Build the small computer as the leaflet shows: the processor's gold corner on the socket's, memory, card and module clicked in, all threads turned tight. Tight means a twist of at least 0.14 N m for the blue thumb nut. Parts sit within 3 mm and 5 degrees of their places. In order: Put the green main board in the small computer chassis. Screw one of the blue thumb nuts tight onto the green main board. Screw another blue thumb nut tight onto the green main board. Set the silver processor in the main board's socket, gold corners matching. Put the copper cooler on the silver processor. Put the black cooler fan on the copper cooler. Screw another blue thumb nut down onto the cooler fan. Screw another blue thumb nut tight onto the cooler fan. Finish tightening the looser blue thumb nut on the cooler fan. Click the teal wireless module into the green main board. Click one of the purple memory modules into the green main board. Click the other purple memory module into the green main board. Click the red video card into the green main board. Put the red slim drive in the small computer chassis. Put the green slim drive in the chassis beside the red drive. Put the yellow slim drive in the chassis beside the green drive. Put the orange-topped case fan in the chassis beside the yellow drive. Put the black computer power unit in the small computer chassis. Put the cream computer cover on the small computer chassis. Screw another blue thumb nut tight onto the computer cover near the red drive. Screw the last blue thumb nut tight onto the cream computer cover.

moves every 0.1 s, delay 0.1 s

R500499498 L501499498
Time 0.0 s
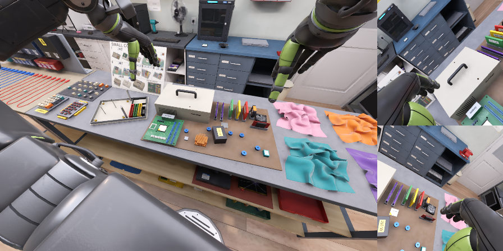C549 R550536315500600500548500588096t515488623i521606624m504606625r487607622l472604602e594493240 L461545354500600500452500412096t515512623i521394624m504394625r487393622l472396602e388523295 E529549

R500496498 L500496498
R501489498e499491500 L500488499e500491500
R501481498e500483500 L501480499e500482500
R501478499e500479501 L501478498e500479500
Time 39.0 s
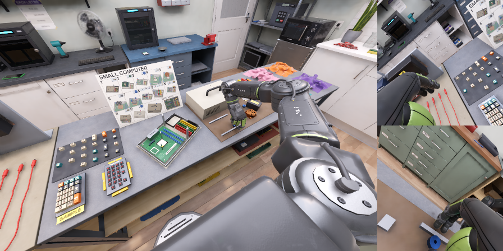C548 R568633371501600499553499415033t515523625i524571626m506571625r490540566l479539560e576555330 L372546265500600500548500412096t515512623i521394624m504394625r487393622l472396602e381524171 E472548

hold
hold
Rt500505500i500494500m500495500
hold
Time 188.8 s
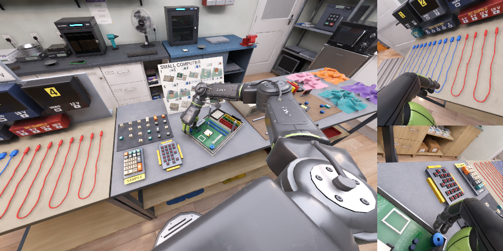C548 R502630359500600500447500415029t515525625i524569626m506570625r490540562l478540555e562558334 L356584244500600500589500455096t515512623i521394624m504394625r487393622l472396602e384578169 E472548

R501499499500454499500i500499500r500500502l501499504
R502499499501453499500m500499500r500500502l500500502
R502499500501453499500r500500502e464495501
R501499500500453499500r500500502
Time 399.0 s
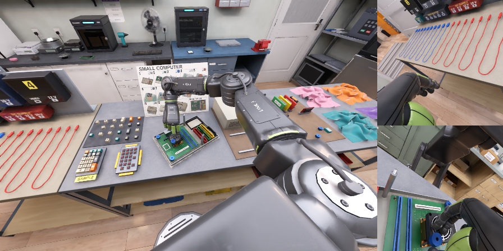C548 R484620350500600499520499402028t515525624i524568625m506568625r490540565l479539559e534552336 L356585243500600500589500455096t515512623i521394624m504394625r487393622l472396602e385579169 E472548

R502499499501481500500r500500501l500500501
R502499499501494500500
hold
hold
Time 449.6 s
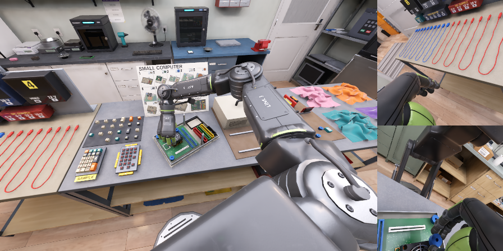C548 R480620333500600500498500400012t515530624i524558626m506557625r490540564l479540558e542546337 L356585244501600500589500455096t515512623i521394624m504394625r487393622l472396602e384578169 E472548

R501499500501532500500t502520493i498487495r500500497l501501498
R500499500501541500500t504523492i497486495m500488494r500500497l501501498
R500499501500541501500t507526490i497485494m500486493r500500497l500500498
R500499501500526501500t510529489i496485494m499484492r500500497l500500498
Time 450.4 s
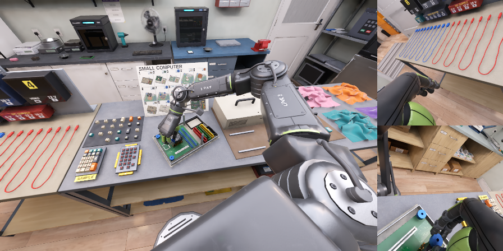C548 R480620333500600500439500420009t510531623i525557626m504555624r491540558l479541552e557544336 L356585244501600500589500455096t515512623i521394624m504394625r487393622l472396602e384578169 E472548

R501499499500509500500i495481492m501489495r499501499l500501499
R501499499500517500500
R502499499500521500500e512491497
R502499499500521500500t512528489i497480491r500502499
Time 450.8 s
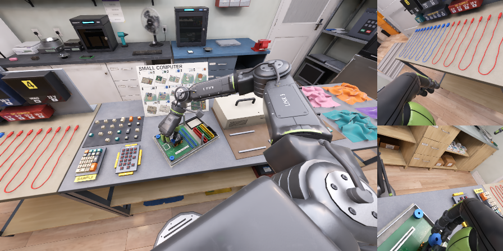C548 R480620333501600499427500432009t511532623i522558626m505554624r490541557l478542551e562542335 L356585244501600500589499455096t515512623i521394624m504394625r487393622l472396602e384578169 E472548

R502499499500513500500
R502499499500505501500
Rt513529488m500490494
hold
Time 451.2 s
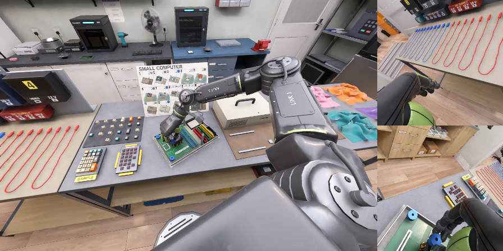C548 R480620333500600499417500445010t511531623i521559626m505554624r490543556l478542551e564541334 L356585244501600500589499455096t515512623i521394624m504394625r487393622l472396602e385579169 E472548

Rt510521493i499483493m500493496
Rt503508498i500494498m501498499
Rt500499500i500501500m500501500
Rt500497500i499503500m500503500
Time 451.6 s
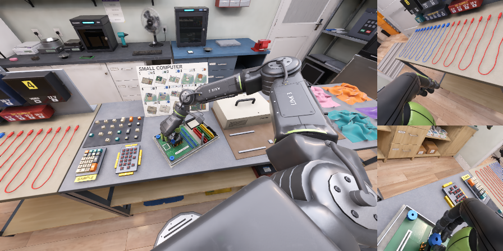C548 R480620333500600499417500445011t511530624i522559626m505555624r490543556l478542551e564541334 L356585243501600500589500455096t515512623i521394624m504394625r487393622l472396602e385579169 E472548

Rt500495500i499505500m500505500
Rt503492500i500511499m501513500r500498503l501498502
Rt503495501i502508499m501514501r500498506l500499503
Rt503500500i502503499m502509500r500499504l501498506
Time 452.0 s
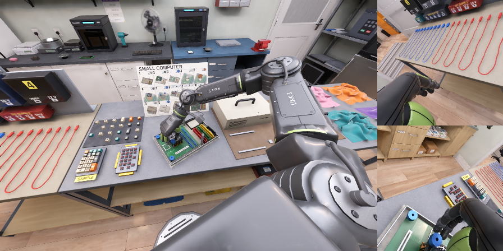C548 R480620333500600499417500445027t512524624i521568626m505564624r490542558l479541552e564541334 L356585244500600500589500455096t515512623i521394624m504394625r487393622l472396602e384579169 E472548

R501499500501499500500i502499500m501502501r500500502l500499504
R501499499501490500500t501503500m501498500r500500502
R501499499500480500500l500500502
R501499500500471500500m500499500r500500502
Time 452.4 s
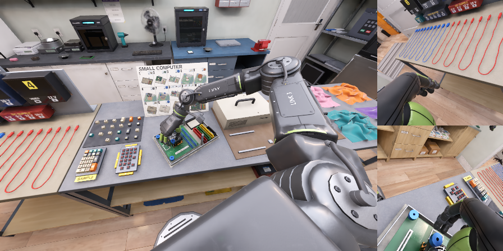C548 R480620333500600500423500436028t514525624i523568626m506568625r490541562l478540557e561542335 L356585244500600500589500455096t515512623i521394624m504394625r487393622l472396602e384579169 E472548

R501499499500465500500r500500502l500500502
R501499499500462500500r500500502
R502499499500462500500r500500502
R502499499500467499500l501500501
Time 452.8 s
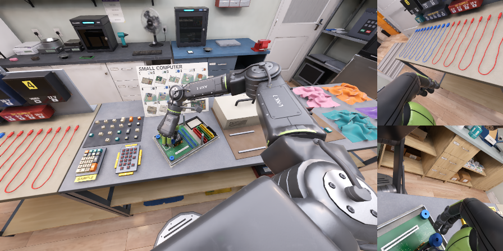C548 R480620333500600500467500406027t514526624i523568626m506568625r490541564l478539559e549546337 L356585244500600500589500455096t515512623i521394624m504394625r487393622l472396602e385579169 E472548

R502499499500473499500r500499501
R502500499500485500500r500499501
R501500500500496500500
hold
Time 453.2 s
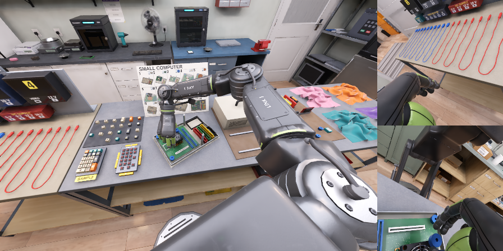C548 R480620333500600499499499400027t514526624i523568626m506568625r490540566l479539560e542547337 L356585244501600500589499455096t515512623i521394624m504394625r487393622l472396602e385579169 E472548

hold
Rt501504500i500494500m500495500
hold
Rt501504500i500494500m500495500
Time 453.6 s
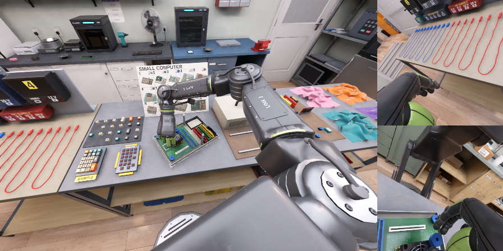C548 R480620333501600499499499400023t515527624i524565626m506565625r490540566l479539560e542547337 L356585244500600500589500455096t515512623i521394624m504394625r487393622l472396602e385579169 E472548

Rt500499500i500494500m500495500
R502499499i500494500m500495500
Ri500494500m500495500
Ri500499499m500495500
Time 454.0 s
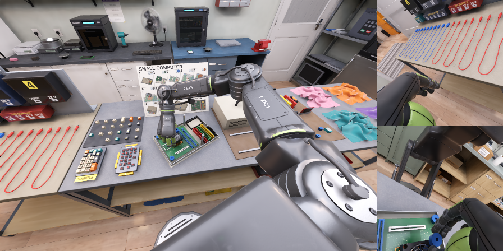C548 R480620333501600499499499400017t515527624i524559626m506559625r490540566l479539560e542547337 L356585244500600500589500455096t515512623i521394624m504394625r487393622l472396602e385579169 E472548

Rm500495500
Rt501508498i499494498m500497498
Rt502519495i498488497m499493496r500500497l500500498
Rt503528490i497484495m499488493
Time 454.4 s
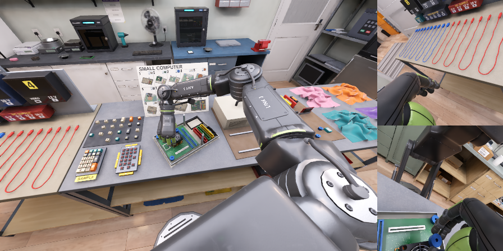C548 R480620333501600499499499400015t515528624i524558626m507557626r490540566l479539560e542547337 L356585244501600500589500455096t515512623i521394624m504394625r487393622l472396602e385579169 E472548

Rt504531488i496482493m499486492r500500497l501500497
R501499500500502500500t504523492i497486494m499490494r500500497
R501499500501516500500t504523492i497485494m499489494r500500497l501500498
R501499500501532500500t504520493i498486494m499491495r500500497l500500498e525495500
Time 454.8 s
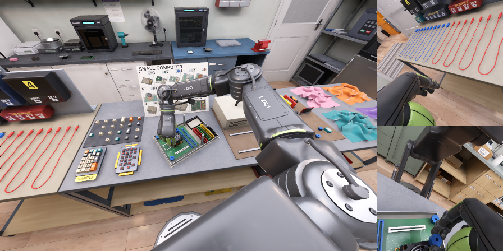C548 R480620333501600499494499400012t513529624i523557626m506557625r490540562l479540556e545546337 L356585244500600500589500455096t515512623i521394624m504394625r487393622l472396602e385579169 E472548

R500499501500541501500t506524492i498486494m500489494r500500497l500500498
R500499501500541501500t508527490i497485494m499486493l500500498
R500499500500526501500t509529488i496484493m499485492r500501497l500501498
R500498500500509501500t510528489m499484492l500501498
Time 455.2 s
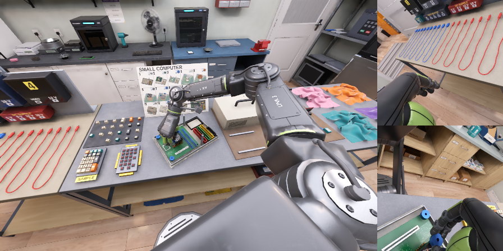C548 R480621333501600499442500418010t509531623i524555625m505558625r491540559l479540554e557545336 L356586244500600500589500455096t515512623i521394624m504394625r487393622l472396602e384579169 E472548

Rt512528489l500501498
Rr499501499
R499498501501502501500
R499499501501509500500t513528489r499502499l500501499
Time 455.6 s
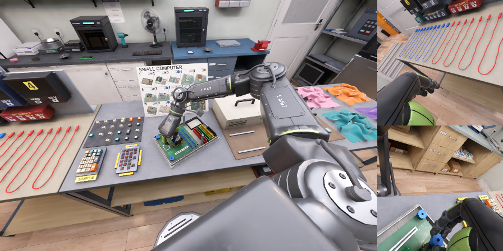C548 R480621333501600499439500421010t509531623i524554625m506558625r490541557l479541552e558545336 L356586244501600500589499455096t515512623i521394624m504394625r487393622l472396602e385579169 E472548

R499499501501517500500
R499498501501521501500
R499498501500521501500t514528489
R499498501500514501500
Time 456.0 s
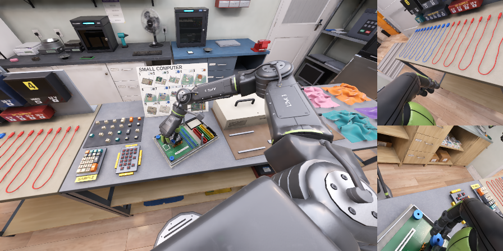C548 R480621333501600499422500438010t510531623i525554625m506558625r490543556l478542551e563543335 L356586244500600500589500455096t515512623i521394624m504394625r487393622l472396602e384579169 E472548

Rt515528488
hold
R499499501501501500500
hold
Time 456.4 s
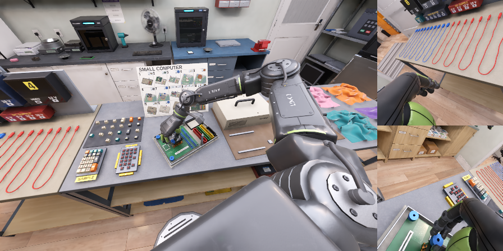C548 R480621333501600499417500444010t512531623i525554625m506558625r490543556l478542551e564542334 L356586244500600500589500455096t515512623i521394624m504394625r487393622l472396602e384579169 E472548

hold
Rt511521493i496488495m500487494
R500498501501499500500t504508498i499496498m500496498
Rt500499500i500501500m500501500
R500499501500497501500t500497500i500503500m499503500
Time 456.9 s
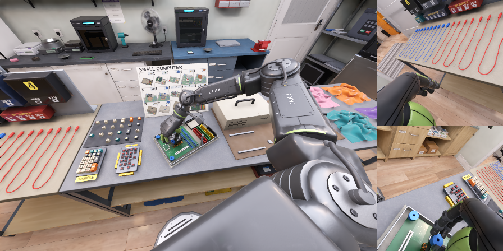C548 R480621333501600500417501444012t512530624i525555625m506559625r490543556l478542551e564542335 L356586244500600500589500455096t515512623i521394624m504394625r487393622l472396602e385579169 E472548

R500499500500490501500t500495500i500505500m499504500
R500499500500481500500t502493500i500512500m500508500r500500503l500498504
R500499499500471500500t502497501i500512500r500499504l500499503
R501499498500465500500t502500501i499508500r500498507l501498506e471505505
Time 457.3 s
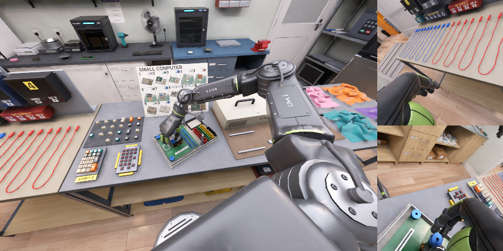C548 R480621334501600500431500428026t513524624i525565625m506566625r490542558l478541553e558545336 L356586244500600500589500455096t515512623i521394624m504394625r487393622l472396602e385579169 E472548

R502499498500462500500i499501500r500499504l501500503
R502499499500463500500t501502500r500501503l500500503
R501499499500467500500t501501500r500500502l500500502
R501499499500473500500r500500502
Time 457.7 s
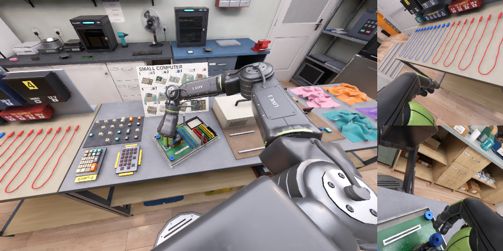C548 R480620333500600500480500402027t514525624i524568625m506568625r490542563l478540557e545546337 L356585244500600500589500455096t515512623i521394624m504394625r487393622l472396602e385579169 E472548

R502499499500484500500
Rr500500501l501500501
Rr500499501
hold
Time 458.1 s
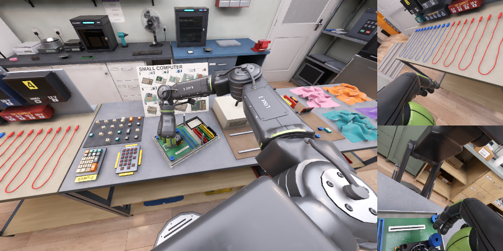C548 R480620333500600499500499400027t515526624i524568625m506568625r490541565l479540559e542546337 L356585244500600500589500455096t515512623i521394624m504394625r487393622l472396602e385579169 E472548

Rt500505500i500495500m500495500r500499501l500499501
hold
Rt500505500i500494500m500495500
Rt500499500i500494500m500495500
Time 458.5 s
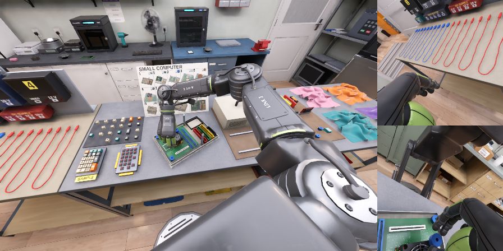C548 R480620333500600500499500400020t515529625i524564625m506564625r490540566l479539560e542546337 L356585244500600500589500455096t515512623i521394624m504394625r487393622l472396602e385579169 E472548

Rt500499500i500494500m500495500
Ri499494500m500495500
Ri499499500m500495500
Rm500494500
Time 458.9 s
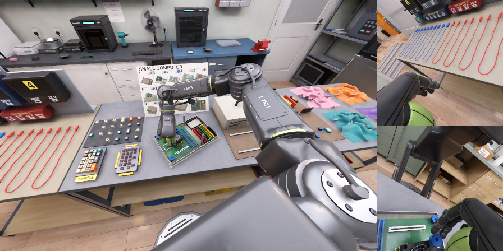C548 R480620333500600499499499400016t515527625i524558626m506558626r490540566l479539560e542546337 L356585244500600500589500455096t515512623i521394624m504394625r487393622l472396602e385579169 E472548

Rt501509498i499495498m500497498l500500499
Rt502520494i498489496m500493495r500501498l501501498
R501500501500503500500t502525492i498486495m500491494r500500497l501500497
R501499500500517500500t502523492m499490495r500500497l501501497
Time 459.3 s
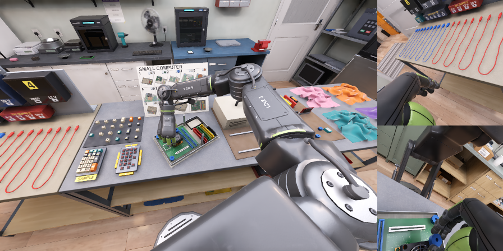C548 R480620333500600499497499400012t515530624i524558626m506557625r490540564l479539558e542547337 L356585244501600500589500455096t515512623i521394624m504394625r487393622l472396602e385579169 E472548

R501499499501532500500m499490495r500500497
R501499500501540500500r500500497l501500498
R500499500500540501500t507524491i496487495m500488494r500500497l500500498
R500499500500526501500t510527490i496486495m499485493r500500497l500500498
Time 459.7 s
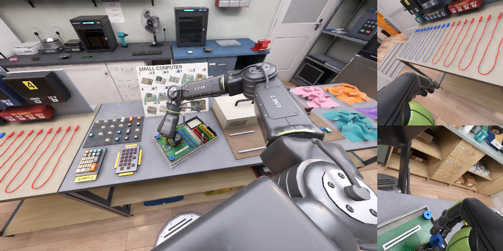C548 R480620333501600500446500416011t508531623i525556625m506558625r490540561l479539555e556545336 L356585244500600500589500455096t515512623i521394624m504394625r487393622l472396602e384579169 E472548

Rt513530488i496485494m499483491r500501497l500500498
Rt515530488r500501497l500501498
Rt516530488l500501498
R501499500500502500500t516530488m495483491r500501498e499497500
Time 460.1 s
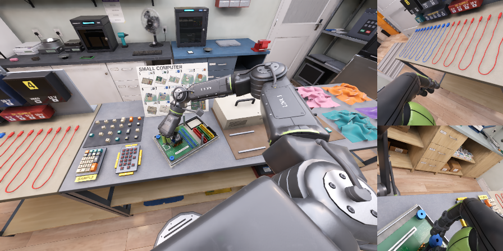C548 R480620333501600500439500421010t508531624i524555625m510558625r490541557l478540552e558545336 L356585244501600500589499455096t515512623i521394624m504394625r487393622l472396602e385579169 E472548

R502499501500509500500e504495499
R501499501500516500500t517531487m495482490r500501499l500501499
R501499501501521500500
R502499500501522500500t518531487i496485493m498484492r499502499
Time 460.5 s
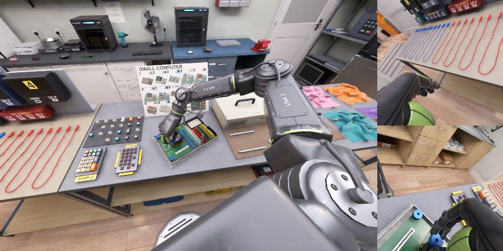C548 R480620334501600500424501435006t509533623i525557626m502551622r490542556l478541551e561542335 L356585244500600500589500455096t515512623i521394624m504394625r487393622l472396602e384579169 E472548

R501499499500514501500i495481491m503496498
Ri493478490m503501502
Rt517527488i491478489m501499500
hold
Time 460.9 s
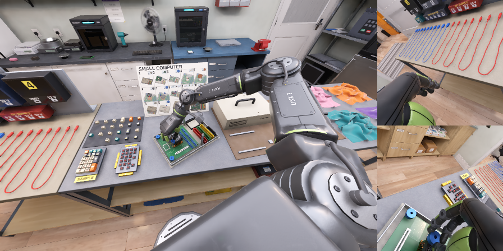C548 R479620334500600500416500445003t511535623i530557626m505550622r490543556l478542551e564541334 L356585243500600500589500455096t515512623i521394624m504394625r487393622l472396602e385579168 E472548

R502499495t512520493i491483493
Rt505507498i499492498m500499500
Rt500499500i503498499m500502500
Rt500497499i502502499m500504500
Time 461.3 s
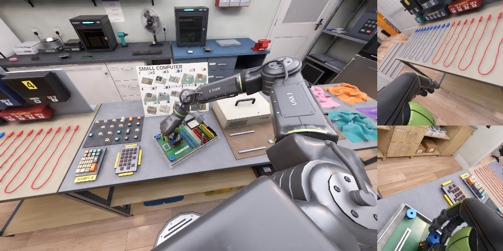C548 R479620334500600500416500445005t510533623i530558626m505549622r490543556l478542551e564541334 L356585243500600500589500455096t515512623i521394624m504394625r487393622l472396602e385579168 E472548

Rt501496500i502505500m500506501
Rt503490500i499512499m501515502r500498504l501498502
Rt505490501i497510499m501519503r500499503l501497503
Rt503496501i495505500m502522504r500498507l500499504
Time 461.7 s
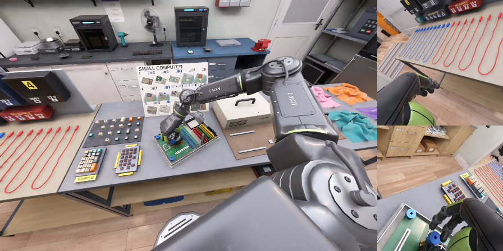C548 R480620333500600500416500445026t513524623i529568625m506562623r490542558l479540553e564541334 L356585243500600500589500455096t515512623i521394624m504394625r487393622l472396602e385579168 E472548

R501499499500498500500t502502501m501508502r500500504l500499503
R501499500500490500500i496499500m500500501r500500503
R501500500500480500500m500496500r500500502l501500502
R501500499500471500500i498499500m500497500r500500502l501500502
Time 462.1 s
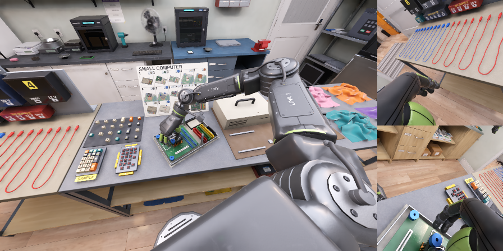C548 R480620333500600500426500433028t515526624i524568625m506569625r490541563l478539556e561543335 L356585244500600500589500455096t515512623i521394624m504394625r487393622l472396602e384579169 E472548

R502499499500464500500r500500502
R502499499500462500500r500500502l500500502
R501499499500462499500
R501499499500467499500r500499501l500500502
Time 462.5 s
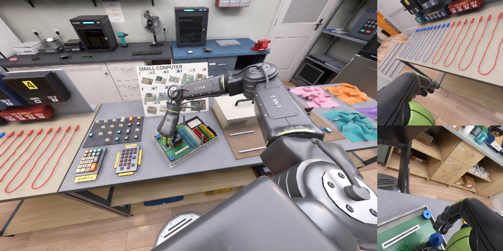C548 R480620333500600500474500404027t515526624i524568625m506568625r490541565l478539559e548546337 L356585244500600500589500455096t515512623i521394624m504394625r487393622l472396602e385579169 E472548

R501499499500473500500
R502500499500484500500
hold
R502499500
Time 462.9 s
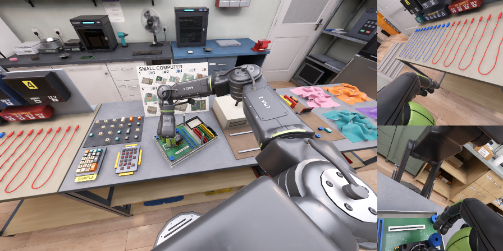C548 R480620333500600499500499400027t515526624i524568625m506568625r490540566l478539560e542547337 L356585244501600500589499455096t515512623i521394624m504394625r487393622l472396602e385579169 E472548

hold
Rt500505500i500495500m500495500
hold
Rt500505500i500494500m500495500
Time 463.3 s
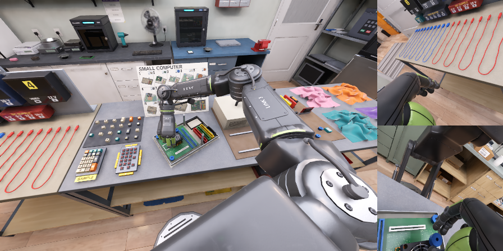C548 R480620333501600500499500400021t515528625i524564626m506564625r490540566l478539560e542547337 L356585244500600500589500455096t515512623i521394624m504394625r487393622l472396602e385579169 E472548

Rt500499500i500494500m500495500
Ri500494500m500495500
Ri500494500m500495500
Ri500500499m500495500
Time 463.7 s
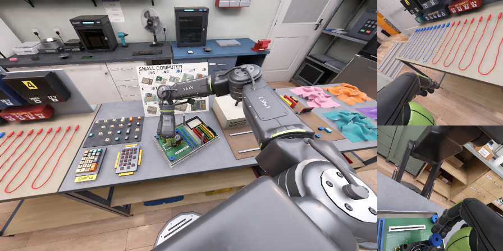C548 R480620333501600499499499400017t515527625i524559626m506559625r490540566l478539560e542547337 L356585244500600500589500455096t515512623i521394624m504394625r487393622l472396602e385579169 E472548

Rt500509498i499496498m500498499l501500499
Rt502521494i498491496m499494496r500500498l501501498
Rt502525492i498488496m499491495r500500497l501500497
R502499500500503500500t502522493r500500497l501500497
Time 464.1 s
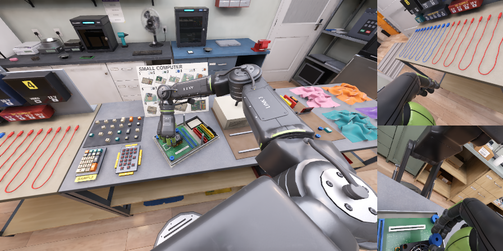C548 R480620333501600500499500400012t515530624i524558625m506558625r490540564l479539558e542547337 L356585244500600500589500455096t515512623i521394624m504394625r487393622l472396602e385579169 E472548

R501499499500516500500i497488496r500500497l501500497e512496500
R501499499501531500500r500500497
R501499499501540501500r500500497l500500498
R500499500500541501500t506522492i498488495m500490495r500500497l500500498
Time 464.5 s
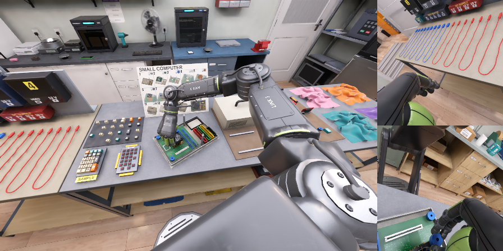C548 R480621333501600500459501409011t510531624i524557625m506558625r490540561l479539555e552546336 L356586244500600500589500455096t515512623i521394624m504394625r487393622l472396602e385579169 E472548

R500499501500526501500t509525491i498487495m500488494l500500498
Rt513528489i497486495m499486493r500501497l500501498
Rt514529488i496486494m498484492
Rt515529488l500501499
